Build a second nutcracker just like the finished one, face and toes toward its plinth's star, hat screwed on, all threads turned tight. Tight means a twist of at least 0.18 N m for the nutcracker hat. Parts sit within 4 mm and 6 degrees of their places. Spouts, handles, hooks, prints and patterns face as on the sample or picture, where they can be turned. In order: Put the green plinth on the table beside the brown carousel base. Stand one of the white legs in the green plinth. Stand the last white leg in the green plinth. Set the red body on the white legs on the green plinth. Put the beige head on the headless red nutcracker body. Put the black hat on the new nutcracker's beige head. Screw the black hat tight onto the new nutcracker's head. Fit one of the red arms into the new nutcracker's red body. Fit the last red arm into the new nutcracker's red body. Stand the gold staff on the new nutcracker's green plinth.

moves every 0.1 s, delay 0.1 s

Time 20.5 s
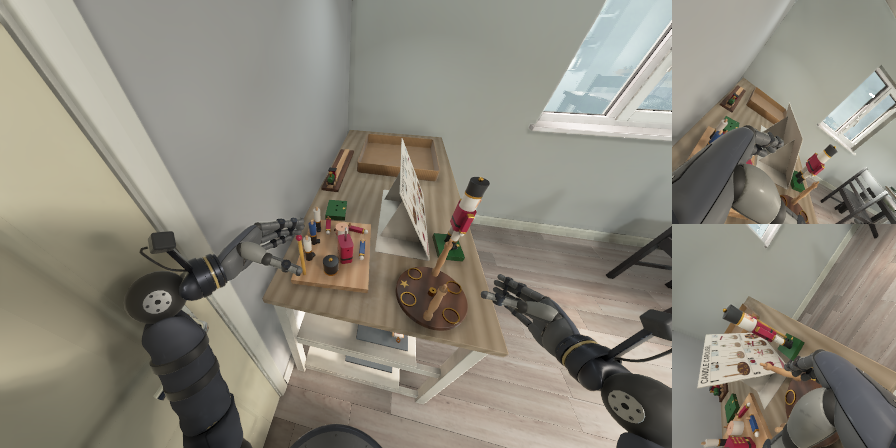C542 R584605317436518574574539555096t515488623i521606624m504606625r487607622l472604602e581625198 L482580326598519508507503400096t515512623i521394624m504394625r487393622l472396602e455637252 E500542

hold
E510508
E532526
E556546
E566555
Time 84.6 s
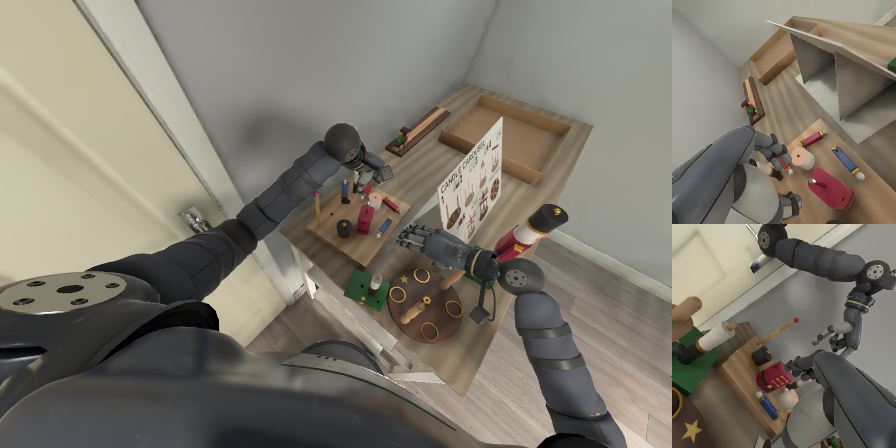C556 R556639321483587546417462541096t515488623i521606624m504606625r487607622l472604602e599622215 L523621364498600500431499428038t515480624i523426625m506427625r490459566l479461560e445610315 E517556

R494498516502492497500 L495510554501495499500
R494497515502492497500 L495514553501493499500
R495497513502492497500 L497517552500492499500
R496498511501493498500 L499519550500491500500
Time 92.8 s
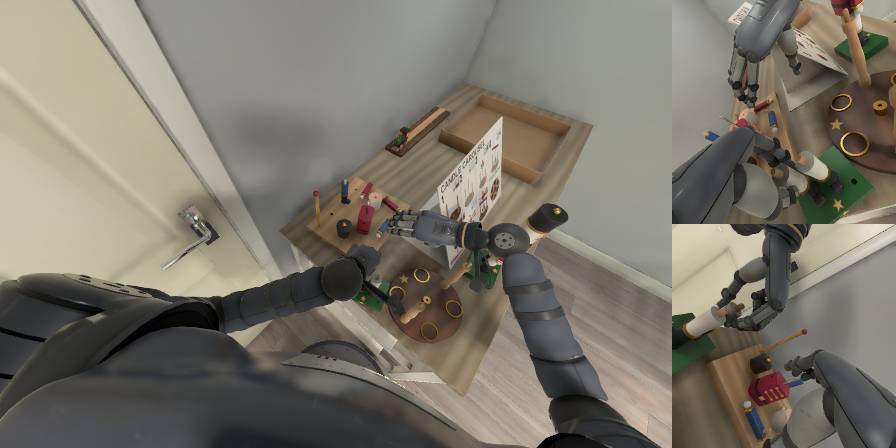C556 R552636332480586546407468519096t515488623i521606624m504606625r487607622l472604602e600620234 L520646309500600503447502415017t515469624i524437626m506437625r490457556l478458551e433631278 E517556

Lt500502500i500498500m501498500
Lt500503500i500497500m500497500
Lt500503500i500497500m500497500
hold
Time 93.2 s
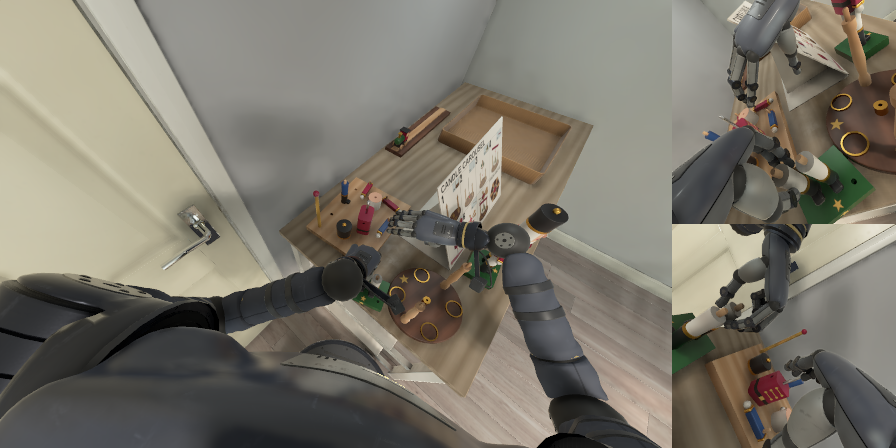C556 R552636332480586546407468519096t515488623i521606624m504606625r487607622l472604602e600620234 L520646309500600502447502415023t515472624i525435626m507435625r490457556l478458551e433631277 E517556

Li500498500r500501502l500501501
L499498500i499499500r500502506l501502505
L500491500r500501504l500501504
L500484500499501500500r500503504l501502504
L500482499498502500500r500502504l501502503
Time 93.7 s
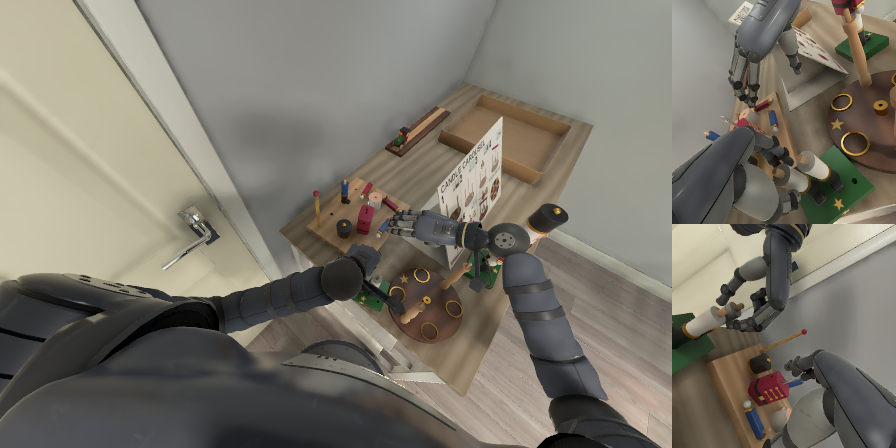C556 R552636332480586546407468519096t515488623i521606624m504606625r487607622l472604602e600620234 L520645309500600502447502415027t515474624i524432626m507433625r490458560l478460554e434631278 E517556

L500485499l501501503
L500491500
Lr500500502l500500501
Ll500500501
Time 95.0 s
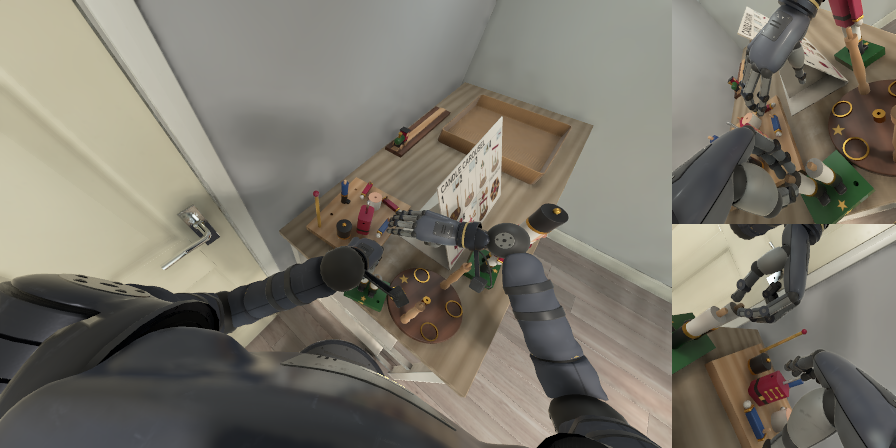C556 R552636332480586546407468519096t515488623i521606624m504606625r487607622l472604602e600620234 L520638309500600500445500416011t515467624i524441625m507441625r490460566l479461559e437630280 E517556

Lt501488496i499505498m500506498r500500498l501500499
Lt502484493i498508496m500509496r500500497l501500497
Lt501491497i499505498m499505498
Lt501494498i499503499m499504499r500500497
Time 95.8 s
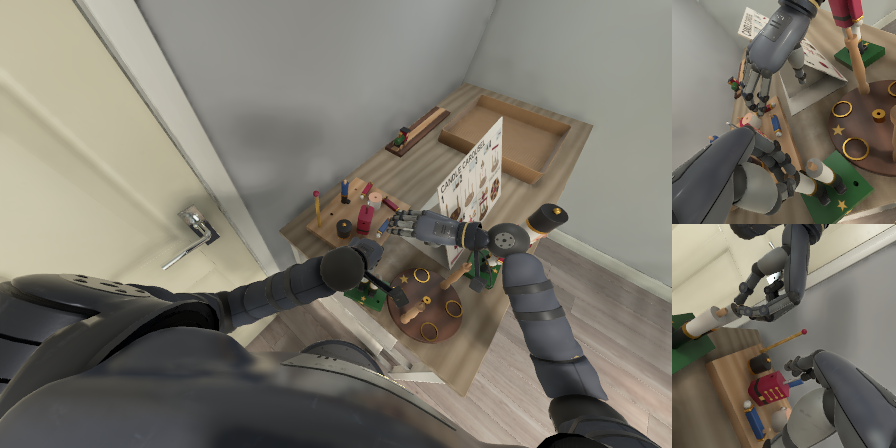C556 R552636332480586546407468519096t515488623i521606624m504606625r487607622l472604602e600620234 L520638309500600500445500416001t515460623i523444625m506444624r490460560l479461554e437630280 E517556

L500507500t500501500r500499499
L499509499i499500500r499498500l500499500
L499509499500500501500t500499500i500501500r499499501l500500501
L499512500t501499500r500500502l500500502
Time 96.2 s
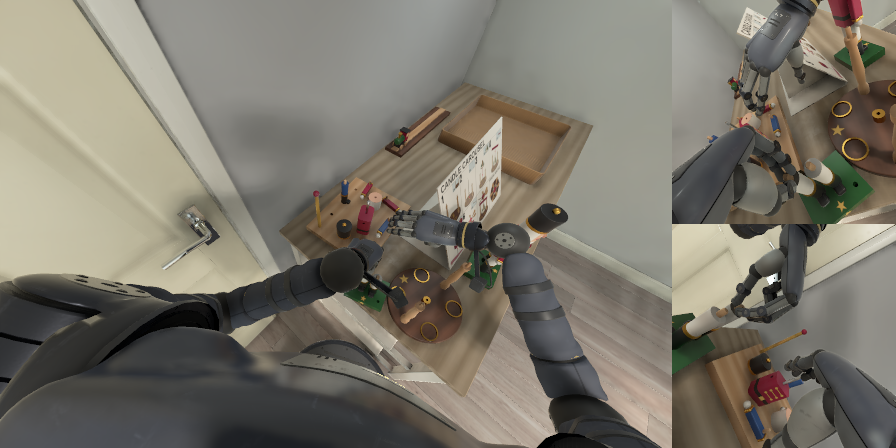C556 R552636333480586546407468519096t515488623i521606624m504606625r487607622l472604602e600620234 L520639309500600500445500416003t515462623i523444624m506444624r490459558l479459553e437631280 E517556

L498514500t501499500i501499501m500500501r500500502l501501502
L497516499i500498501r500500503l501501502
L497518499498500502500t500499500m500499501l501501502
L497518499t500499500r500501502l500500502
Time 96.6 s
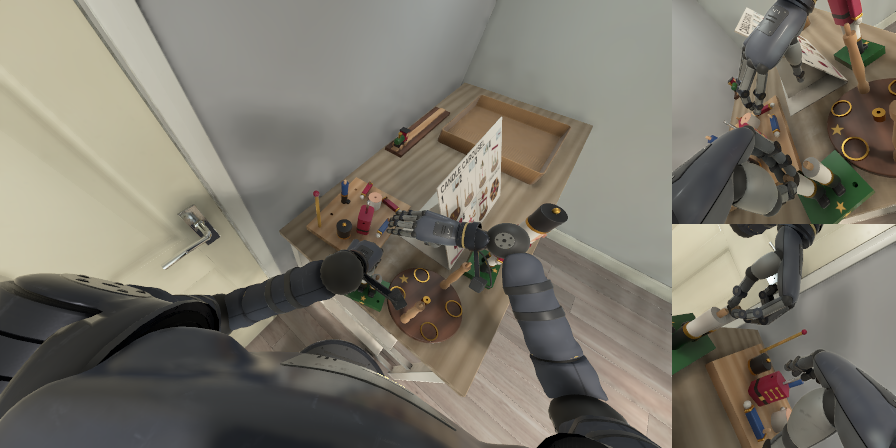C556 R552636333480586546407468519096t515488623i521606624m504606625r487607622l472604602e600620235 L520641309501600501445501416003t515464624i523446624m506446624r490459562l479460555e436631279 E517556

L497517499
L498515499499500503500t501499500r500500501l500500501
Lr500500501
hold
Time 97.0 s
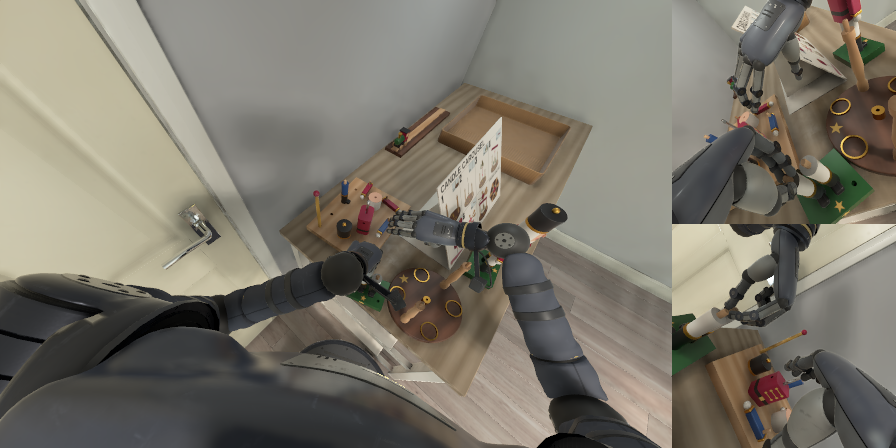C556 R552636333480586546407468519096t515488623i521606624m504606625r487607622l472604602e600620235 L521643309500600501445501416004t514465624i523446624m506446624r490459563l479460557e435631279 E517556

Lr500500501l500500501
L497514500498501502500t501499500
L498511500498507502500
L499507500498512502500e488494511
L500503500499509501500e491495509
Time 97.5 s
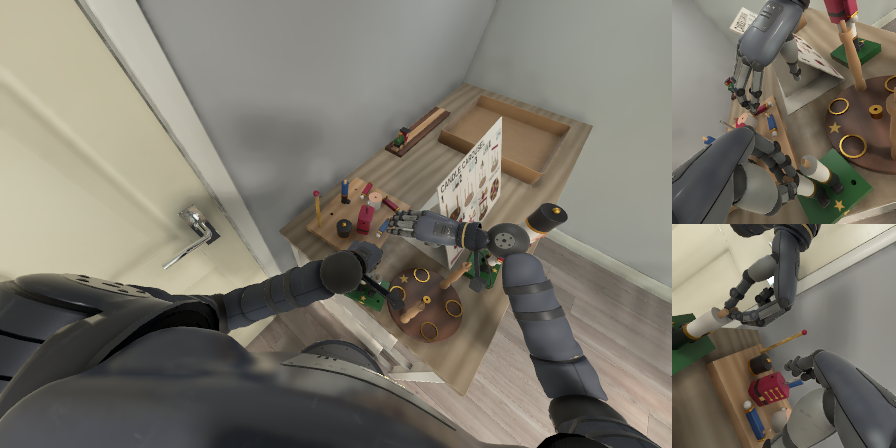C556 R552636333480586546407468519096t515488623i521606624m504606625r487607622l472604602e600621235 L520643309500600501444501417004t515465624i523446624m506446624r490459564l478461558e434630280 E517556

L500499500500503500500
L500498500t499500500i500499500m500499500
L500497500t500501500i500501499m500500499
Lt500502500i500500499m500499499
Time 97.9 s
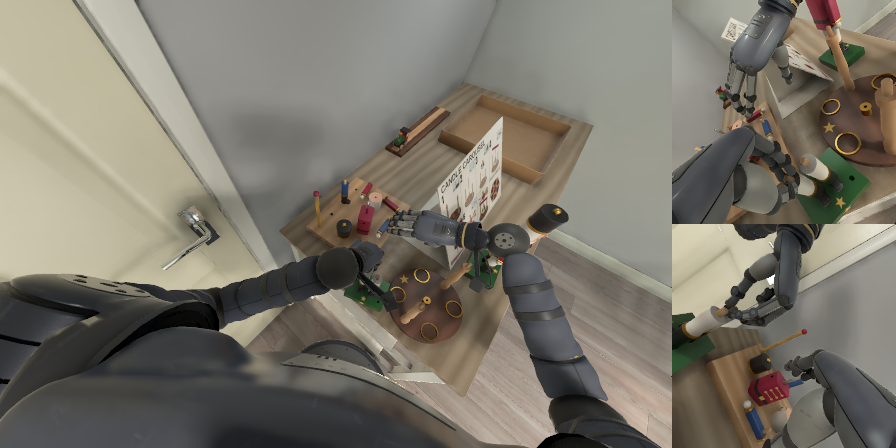C556 R552636332480586546407468519096t515488623i521606624m504606625r487607622l472604602e600620234 L520642308500600500436500423006t515465624i523444625m506444625r490459564l478461558e432629282 E517556

Lt500504500i500497500m500497500
Lt500505500i500495500m500496500
Lt500509500i500489501m500489501r500500501l500500501
Li501490501m500490501
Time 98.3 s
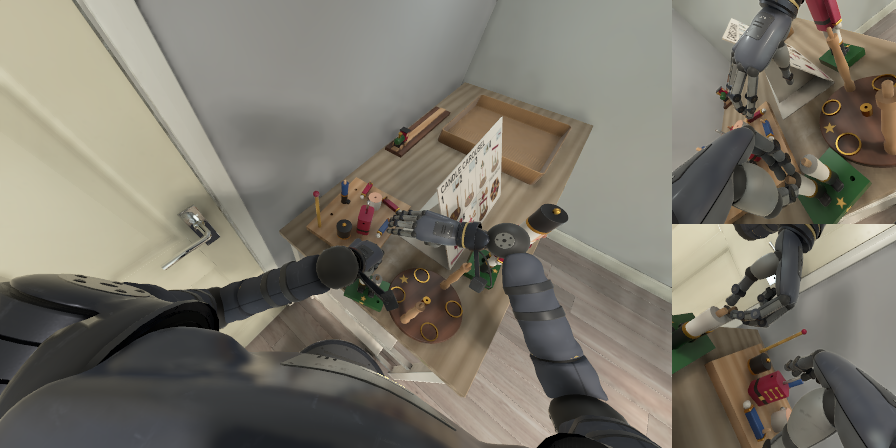C556 R552636332480586546407468519096t515488623i521606624m504606625r487607622l472604602e600620234 L520642309500600500436500423012t515469625i523442624m506442624r490459564l478461558e433629282 E517556

Li501492501m500492501r500500501
Ll501500501
Lt500502500i500497500m500497500
Lr500500501
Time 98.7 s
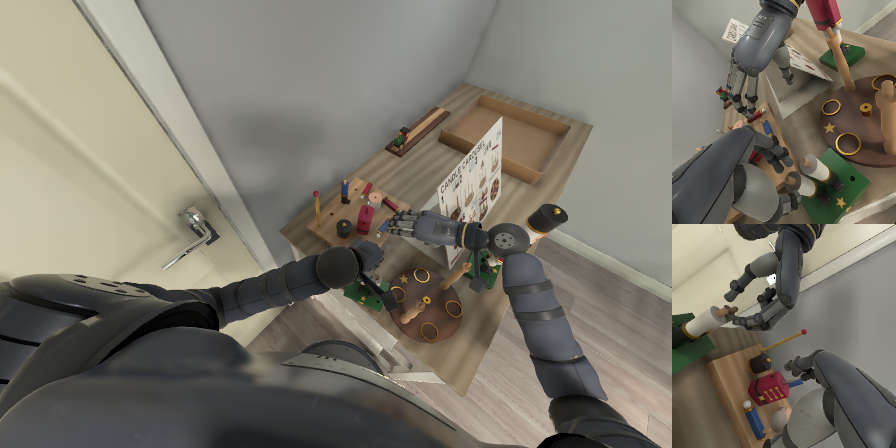C556 R552637332480586546407468519096t515488623i521606624m504606625r487607622l472604602e600620234 L520642309500600500436500423030t515476624i524431625m506431625r490459565l479461560e433629282 E517556

Li500498500m500498500
hold
L500503500
L500508500500498500500
L499512500500497500500
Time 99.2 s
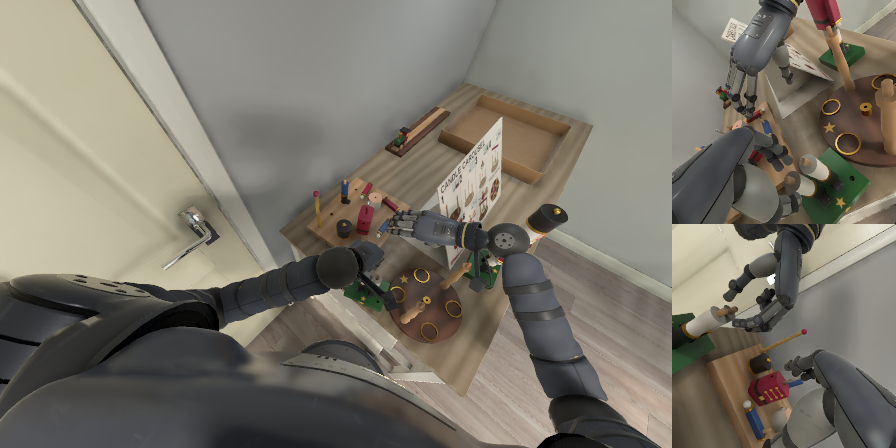C556 R552637332480586546407468519096t515488623i521606624m504606625r487607622l472604602e600620234 L520643309500600500436500423033t515477624i524429625m506429625r490459566l479461560e432629282 E517556

L499513499500497500500
L499512499500498500500t500494500i500504500m500505500
L500509500500498500500
L500505501i500504500m500505500
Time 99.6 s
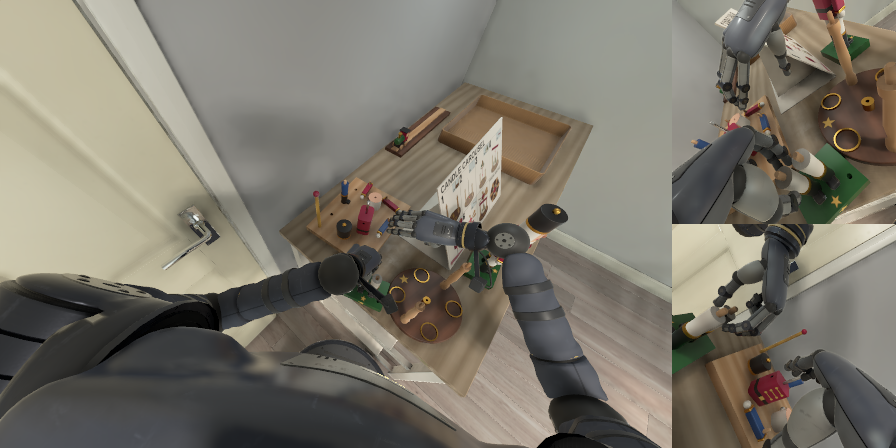C556 R552637332480586546407468519096t515488623i521606624m504606625r487607622l472604602e600620234 L520648308500600500439500421028t515474625i524431625m506432625r490459566l479461560e431630279 E517556

L500502501t500495500i500504500m500505500
Lt500501500i500504500m500505500
Lt500501500i500504500m499500500
L500501500t500495499i499500500m500502499
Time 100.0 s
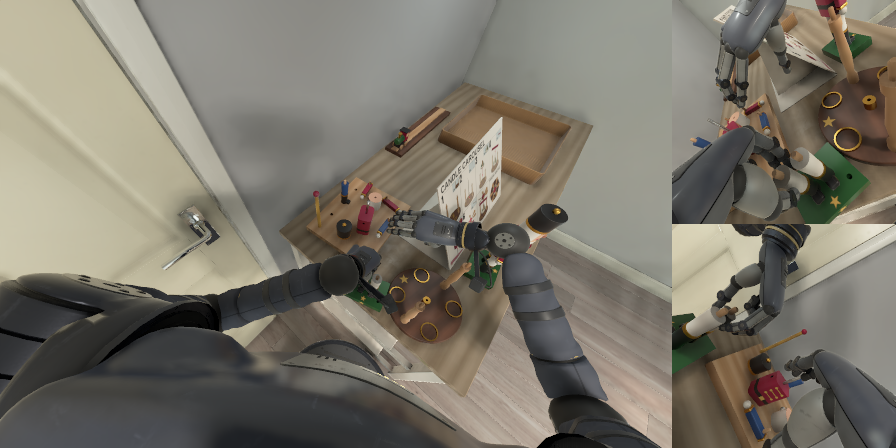C556 R552637332480586546407468519096t515488623i521606624m504606625r487607622l472604602e600620234 L520649309500600500440500420022t515473625i524436625m506436626r490459566l479461560e431630278 E517556

L499503499t501486497i499503499m500504498r500500498l500500498
L499504499t501482495i499504498m500507497r500500497
Li499506498l501500497
Lt502483495i499507498m499509497r500500497
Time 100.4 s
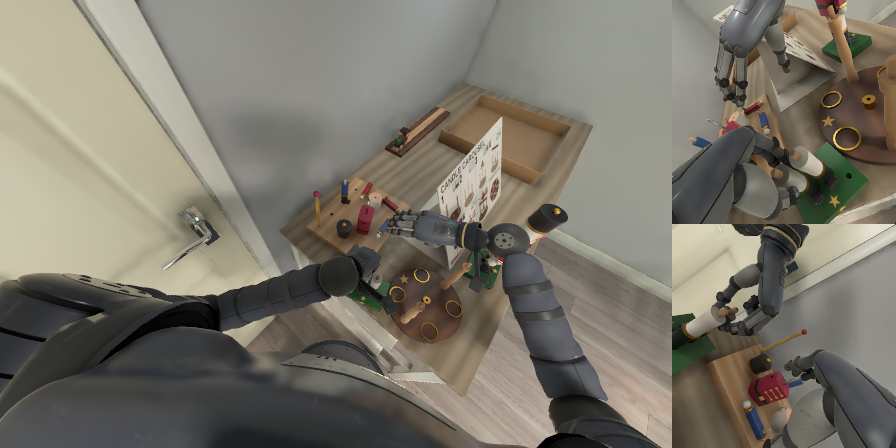C556 R552637333480586546407468519096t515488623i521606624m504606625r487607622l472604602e600620234 L520649309500600500440500420019t515470624i523436625m506436625r490459565l479461558e430630278 E517556

Lt502482494i499509498r500500497l501500497
Lt502481494m500510497r500500497
L500502500500503500500r500500497l500500498
L500502501500508500500r500500497l500500498
L500502501499508501500
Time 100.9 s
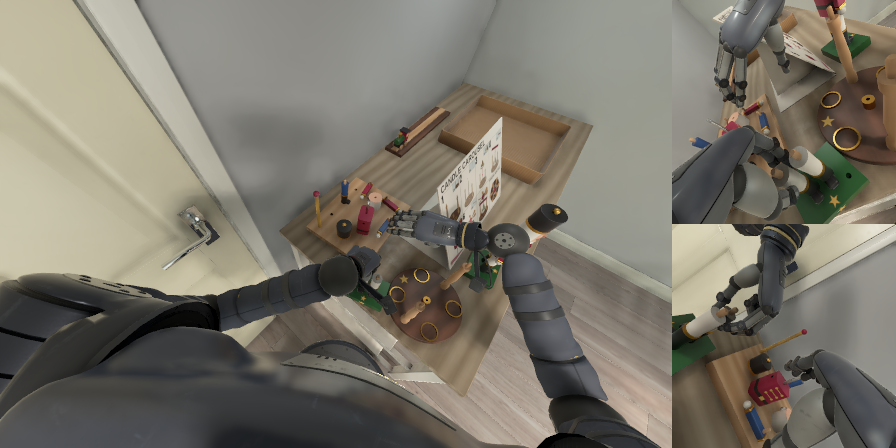C556 R552637333480586546407468519096t515488623i521606624m504606625r487607622l472604602e600620234 L520649309500600500438500421018t515469624i524436625m506437625r490460560l479460555e430630279 E517556

L500502500499505501500r500499498l500499498
hold
L500502500500500500500
Lt499481493r499499499l500499499
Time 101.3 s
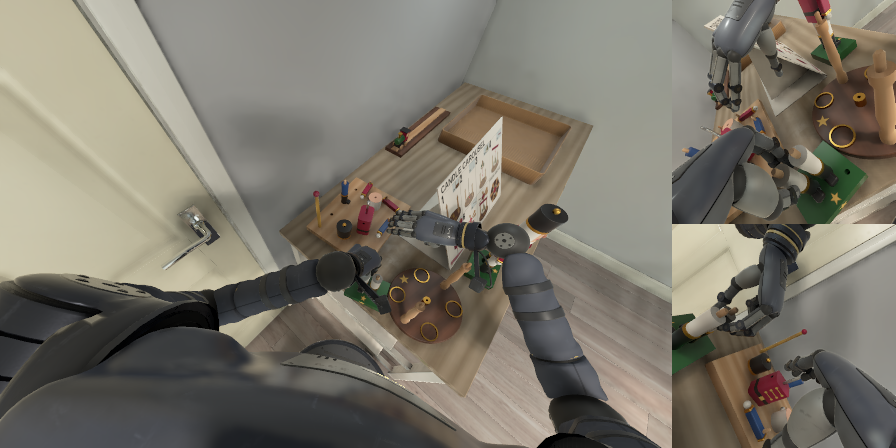C556 R552637332480586546407468519096t515488623i521606624m504606625r487607622l472604602e600620234 L520649309499600500432500426018t517469624i524436625m506437625r490459558l479460552e429629281 E517556

hold
L500502500500503500500
L500502500500507500500t499481494r500499499l500499499
L500502500500508500500
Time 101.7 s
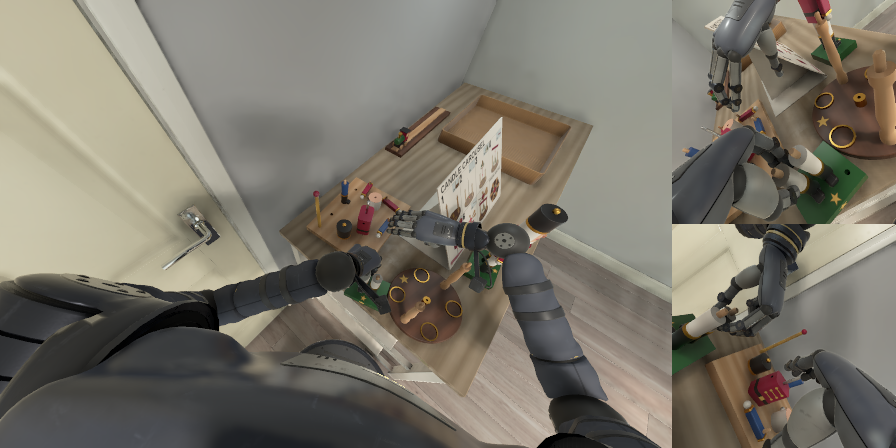C556 R552637333480586546407468519096t515488623i521606624m504606625r487607622l472604602e600620234 L520649309500600500432500426018t516469624i524436625m506437625r490458557l478459552e428628281 E517556

hold
hold
hold
L500502500499504500500
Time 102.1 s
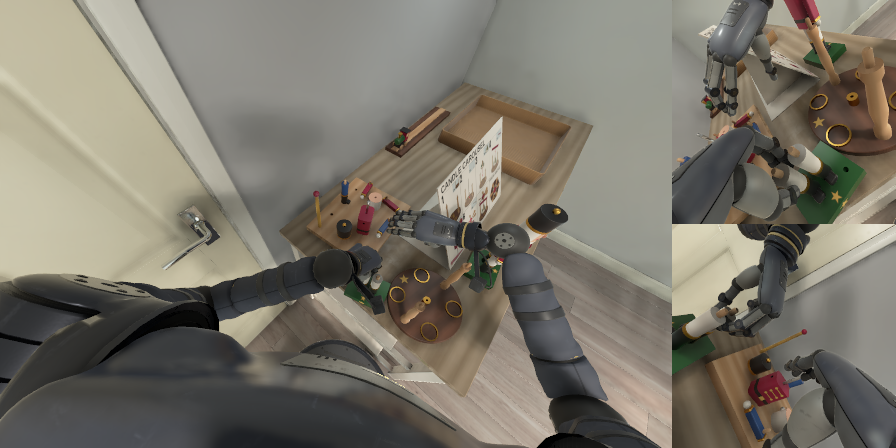C556 R552637333480586546407468519096t515488623i521606624m504606625r487607622l472604602e600620234 L520649309500600500427500432018t517469624i524436625m506437625r490458556l478458551e427628282 E517556

L499502500499507500500
L499502500500506501500t497481494i499509497
hold
hold
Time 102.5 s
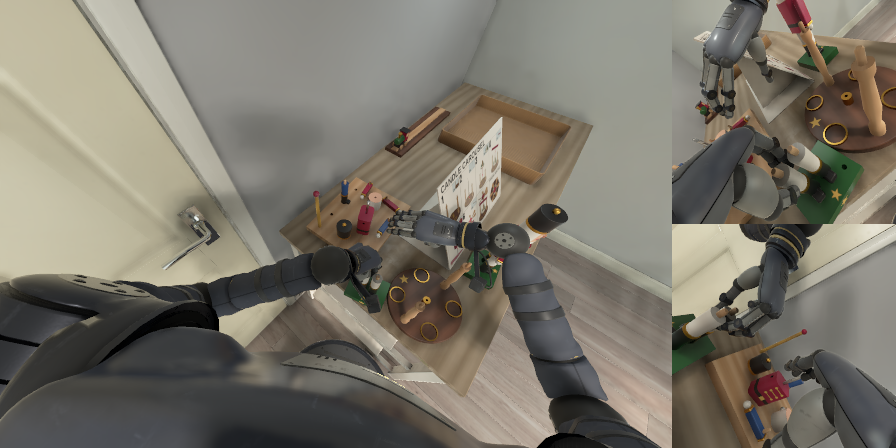C556 R552637333480586546407468519096t515488623i521606624m504606625r487607622l472604602e600620234 L520649309500600500423500436018t517469624i524436625m506437625r490458556l478458551e425627284 E517556

L500500499
L500499500t498486496i499506498m500507497
L500499500500500499500t500495499i500502500m500502499
Lt501501500i500499500m500499500
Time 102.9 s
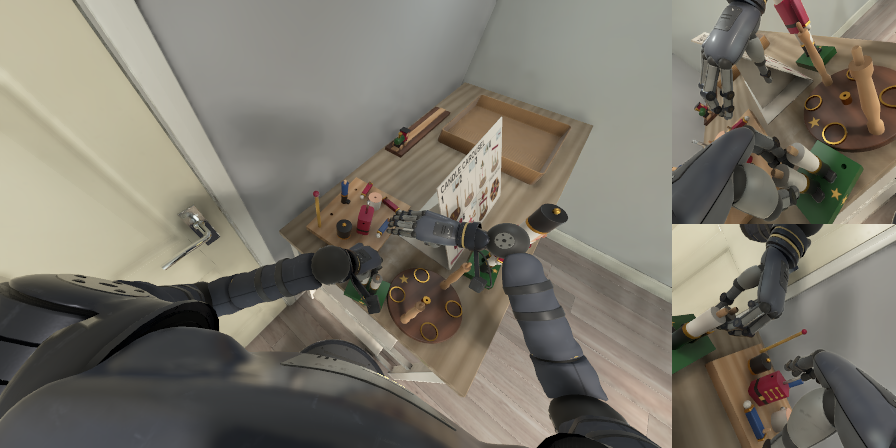C556 R552637333480586546407468519096t515488623i521606624m504606625r487607622l472604602e600620234 L520649309499600500422500437018t515470624i524436625m506437625r490458556l478458551e425626284 E517556

Lt501502500i500498500m500498500
Lt500503500i500497500m500497500
Lt500504500i500496500m500496500
Lt500505500i500495500m500494500r500500503l501502502
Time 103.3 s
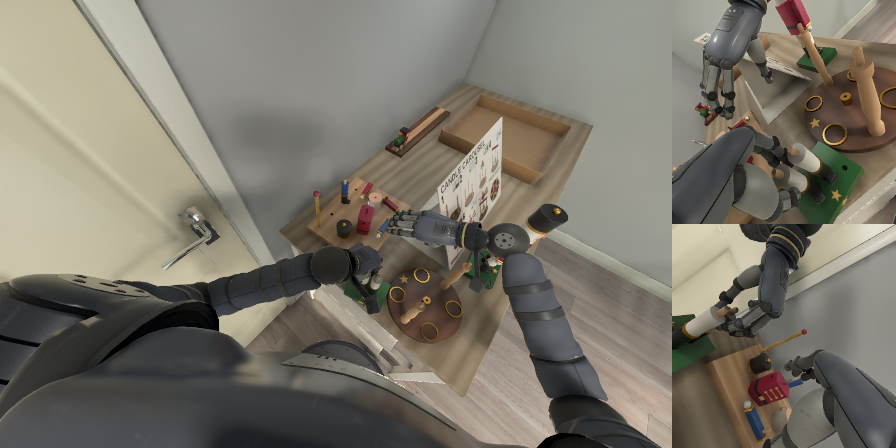C556 R552637332480586546407468519096t515488623i521606624m504606625r487607622l472604602e600620234 L520649309500600500422500437024t516472625i524434625m506434625r490458556l478458551e425626284 E517556

Lt499504500r500501504l500501503
Lr500502507l500501504
Li499499500r500501504l500501503
L500498500r500500504l501503504
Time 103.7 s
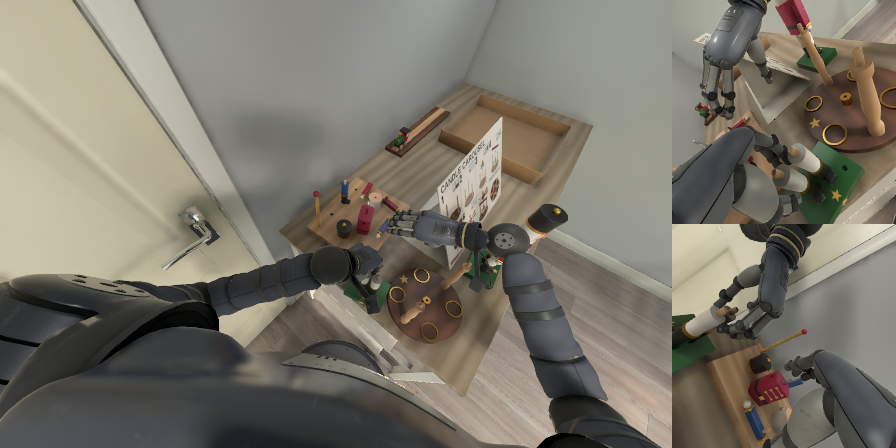C556 R552637332480586546407468519096t515488623i521606624m504606625r487607622l472604602e600620234 L520649309500600500422500437033t515477625i524429625m506429625r490459560l478459554e425626284 E517556

R501499499500501501500 L500487503r500500502l501502503
R502499498500503502500 L500475507499501500500r500500502l501500504
R505498495501506505500 L501469516495505502500r500500502l500500502
R508497491502509507500 L502468525491510503500t500504500i500496500m500496500l500500501
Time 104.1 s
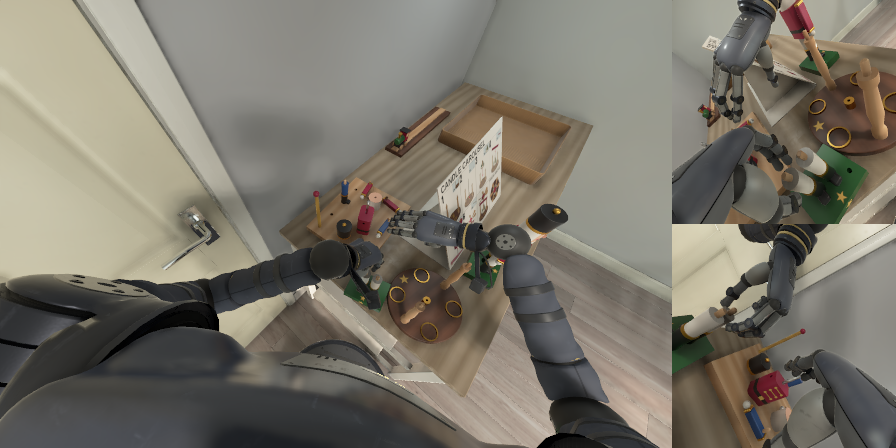C556 R552636332479586546408466521096t515488623i521606624m504606625r487607622l472604602e600621233 L520643310500600500422500437034t515477625i523429625m506428625r490459564l479461558e427626287 E517556

R509498488502511508500e493507470 L504471531490513502500t500513500i500488500m500488500r500501501
R509498487502513509500 L504476533490514502500t500513500i500488500m500488500
R507498486501514508500 L504482533490515501500i500491500
R506498485500514507500 L504487534491516499500
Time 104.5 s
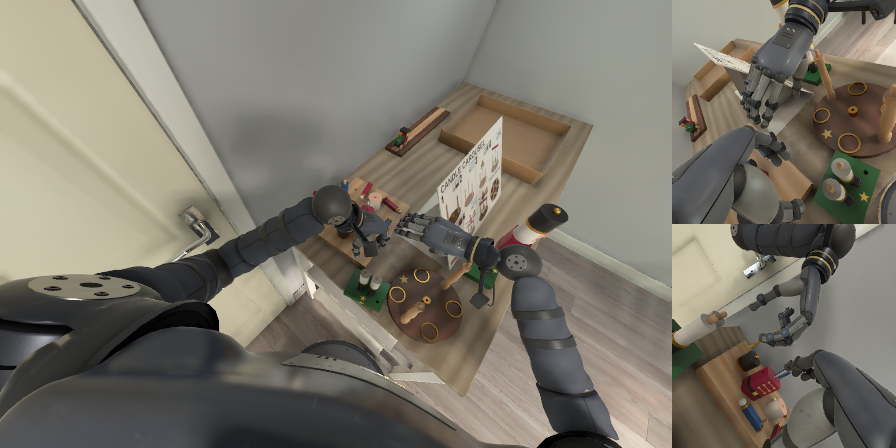C556 R555635328477583551416457532096t515488623i521606624m504606625r487607622l472604602e597623221 L521632320496599488414491450049t515485625i523421625m506421626r490460566l479461559e433619303 E517556

R504499485498514504500 L505492535493517497500m500499500
R502500485497515502500 L505497535495517497500
R499499487496514498500 L504503534498517496500
R497498489495512494500 L503507533501518495500
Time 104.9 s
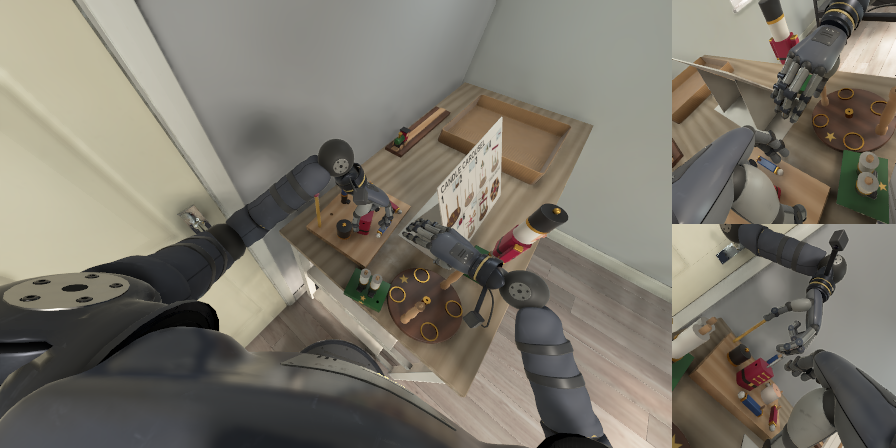C556 R558634321483582555430451552096t515488623i521606624m504606625r487607622l472604602e593624208 L523627337492597477403487478061t515491624i523415625m506416625r490460566l479461559e438611313 E517556

R496497493495509492500 L503510531503517495500
R496498496496507492500 L502512529505517495500
R497499499497504493500 L502513526507516495500
R498500499498502496500 L501513523509515495500
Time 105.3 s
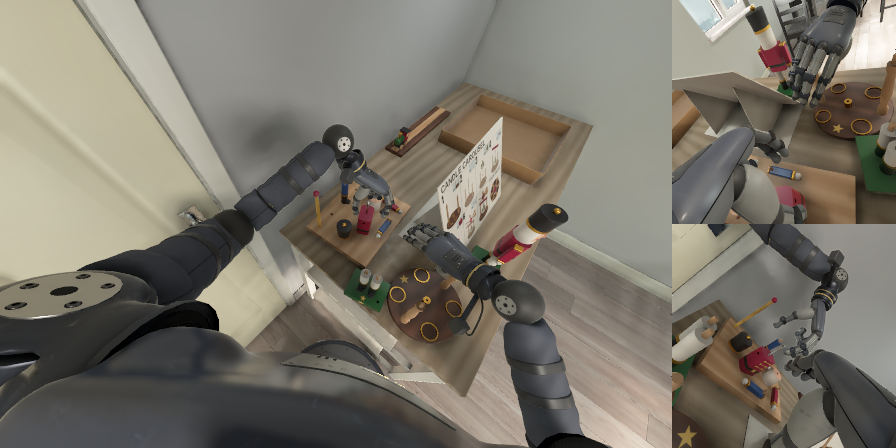C556 R557634318500586551435461565096t515488623i521606624m504606625r487607622l472604602e586627205 L525631351494598482400495504061t515491624i523415625m506416625r490460566l479461559e443606319 E517556

L501513521510514495500
R500500499500500499500 L500513518510513496500
L500513512508509497500
L499514506505505498500
